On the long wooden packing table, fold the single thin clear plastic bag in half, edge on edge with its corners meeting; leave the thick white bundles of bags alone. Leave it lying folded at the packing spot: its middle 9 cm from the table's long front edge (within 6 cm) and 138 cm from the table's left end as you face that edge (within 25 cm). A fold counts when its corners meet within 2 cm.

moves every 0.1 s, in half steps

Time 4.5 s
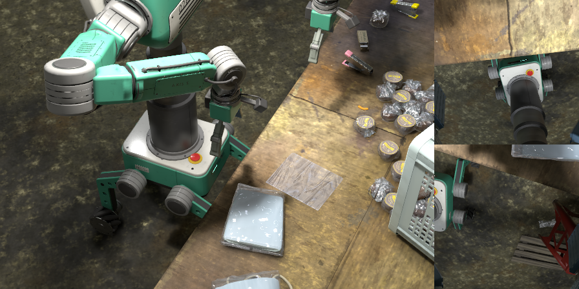C548 R496816547500600500459500409116e418744518 L559811620500600500459500409116e539719694

R498496502 L498498502
B500501496
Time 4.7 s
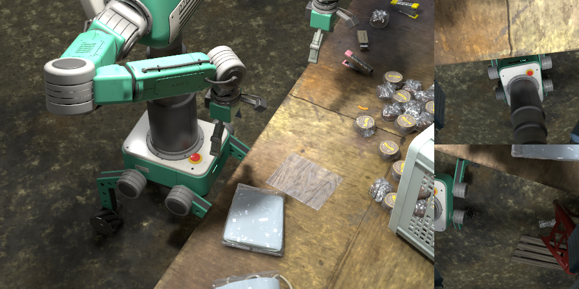C548 R495816547500600500459500409116e418744518 L559811620500600500459500409116e539719694

B501503484
B502505468
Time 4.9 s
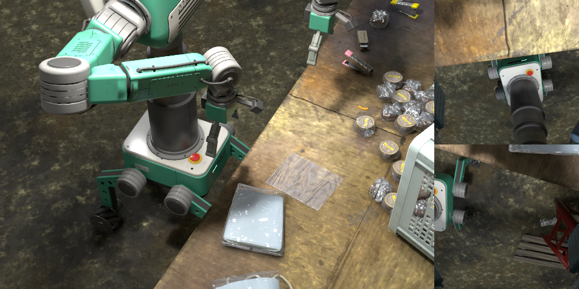C548 R492816546500600500457500410116e416744519 L558811617500600500457500410116e540719693

L500496504 B504507453
B505509442
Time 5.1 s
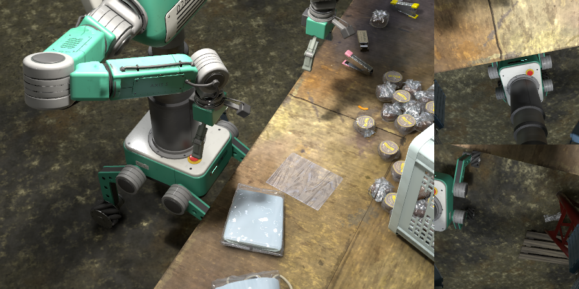C548 R486816545500600500452500412116e407744523 L556811612500600500452500412116e543719688

B505510433
B505511429
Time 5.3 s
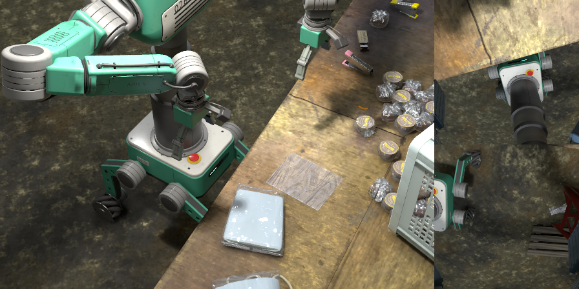C548 R473816543500600500441500419116e395744529 L551811602500600500441500419116e546719681

B505511428
B505510432
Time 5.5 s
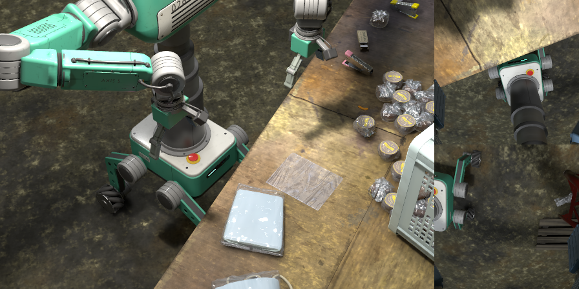C548 R462816543500600500433500426116e382744538 L545811593500600500433500426116e549719672

B505509440
B504508451
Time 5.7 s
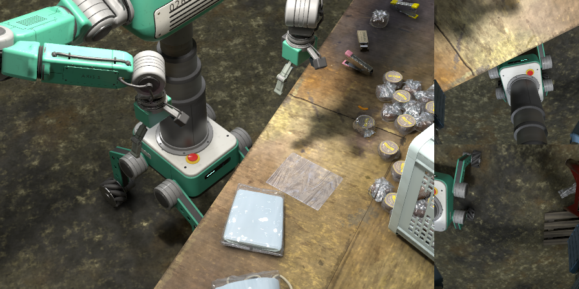C548 R452816544500600500427500432116e372744546 L540811587500600500427500432116e550719664

B502506464
B501503481
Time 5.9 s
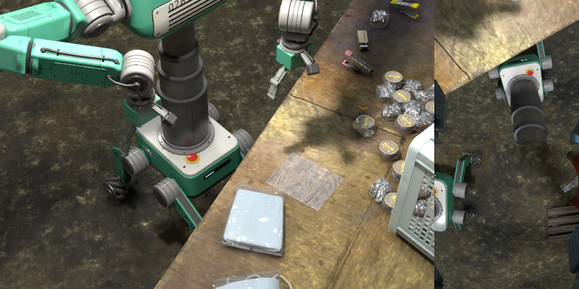C548 R448816545500600500424500435116e366744552 L536811584500600500424500435116e551719659

hold
hold
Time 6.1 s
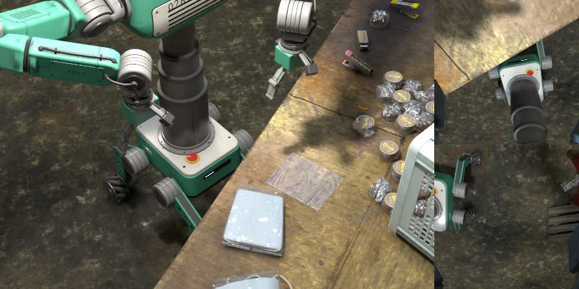C548 R447816545500600500424500436116e365744553 L536811583500600500423500436116e551719658

hold
hold
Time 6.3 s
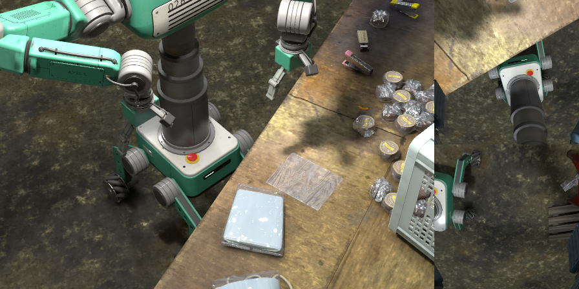C548 R447816545500600500424500435116e365744553 L536811583500600500424500436116e551719659

hold
R514500506500500500495 L502504514500510500494
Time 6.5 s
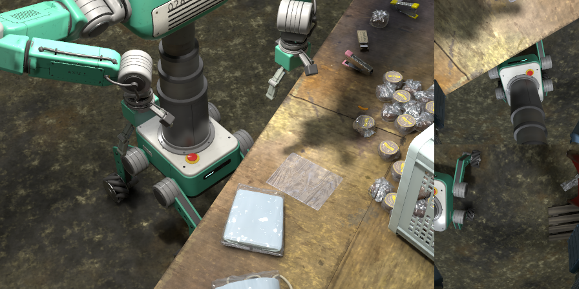C548 R447816545500600500424500435116e365744553 L536811583500600500423500436116e551719659

R530506508500498500484 L502512524500520500486
R554512509500496500500 L504518532500528500500
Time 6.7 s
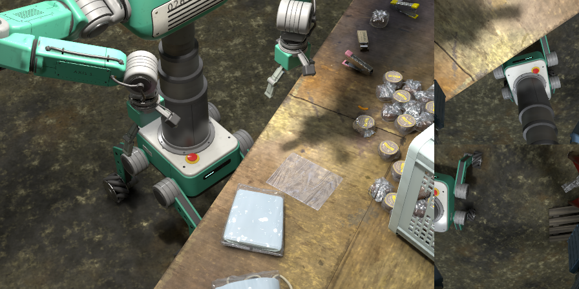C548 R451818546500600501424500435111e369742552 L536813586500600500418501443116e553719660

R574518511498494500470 L505520536500534500478
R592522515498494500500e608472474 L505522538500536500500
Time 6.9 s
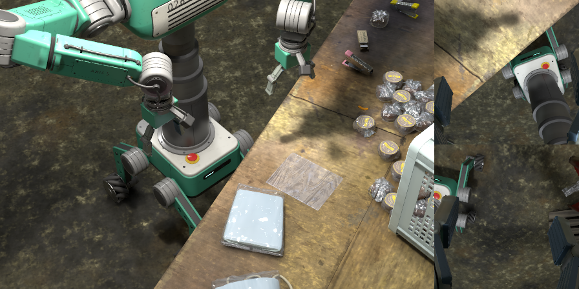C548 R460820547499600500426499433086e378738550 L537816590500600500411501455095e555719661

R600526517500494498486e616484474 L505524538500536500480
R604528518500494498500e618492480 L505524538500534500500
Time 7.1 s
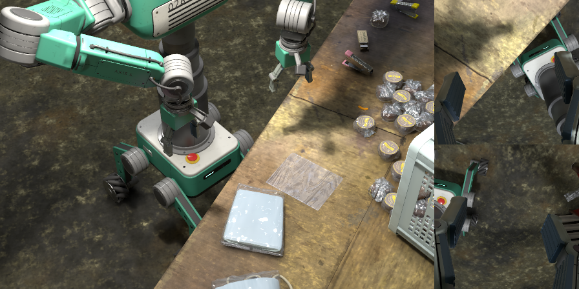C548 R468823548499600500427499432073e391735547 L537818593501600500407501464086e557719663

R604526516500492498484e618500486 L503522536500534500492
R602526516500492498500e614508490 L503522538500536500500
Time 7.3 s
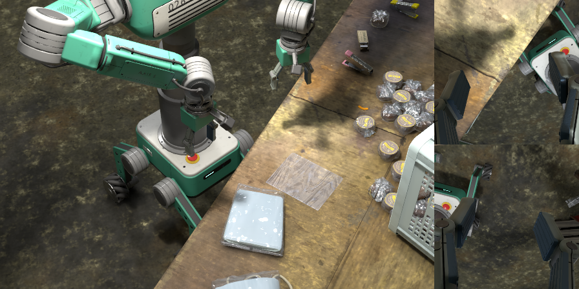C548 R479826549499600500429499430059e404734546 L538821596501600500403501476077e560719664

R602526516500494498484e610514494 L503520538500536502492
R604528516500494498500e608522498 L503522538500536502500
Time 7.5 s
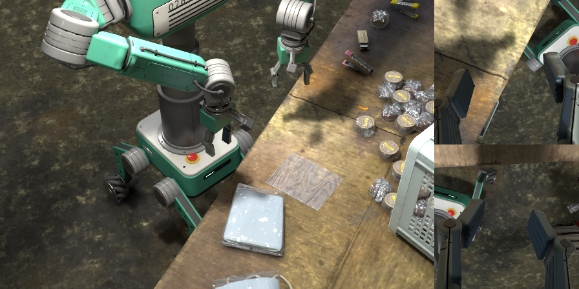C548 R493830551499600500431500428043e416735546 L538824601500600500400500493069e563720666

R604528514500492498484e606528502 L505522536500534500492
R604526514498492498500e602532508 L503522536500534500500
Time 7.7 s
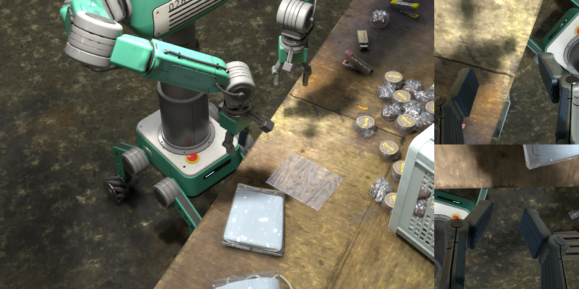C548 R504833553499600500433500426029e428738546 L539827605500600500400500506061e565721667

R602526514498494498484e600538513 L503522538500534500492
R602526516500494498500e596544517 L503524538500536500500
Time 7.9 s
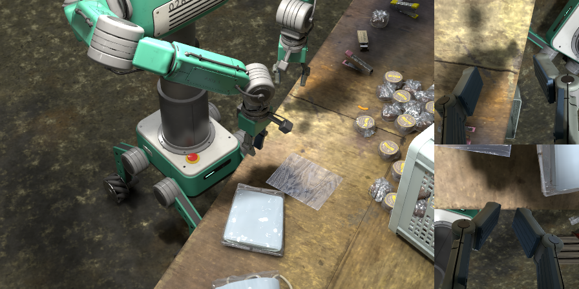C548 R515837554499600500435499424014e438742547 L539829609500600500402500519053e567721668

R602526514500494498491e592546521 L505522538500536500492
R592524513498494498500e584548523 L503522538500536500500
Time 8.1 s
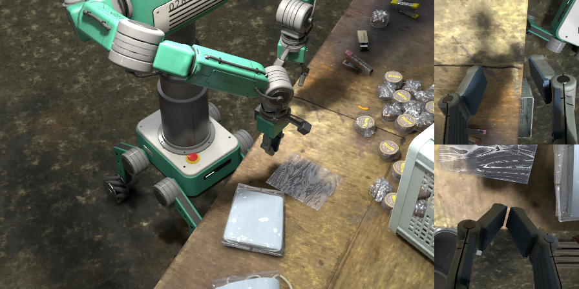C548 R526840556499600500437500423004e448746550 L539832612500600500405500532045e569722669

R578520513498494498495 L503522536500534500495
R556514509 L502520532500528500500
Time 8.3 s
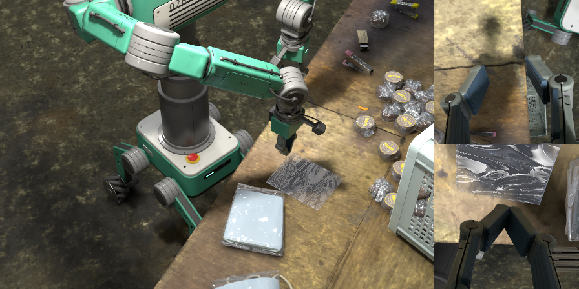C548 R532842557499600500438499422000e456751552 L540834615500600500409500541040e571723670

R536506503500498498500 L502514524500522500500
R516500502 L500504514500512500500
